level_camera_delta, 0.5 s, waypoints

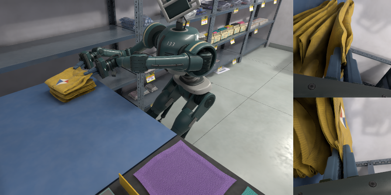R -428 518 1082, -47 18 -86, -13 -98 -14, 6. L -344 516 1001, -83 17 -52, -13 -98 -13, 7. Base. Camera 1416, 0 56 83, 100 0 0

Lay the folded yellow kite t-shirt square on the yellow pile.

R503518503497500504499 L503517503497500504493 B500500500
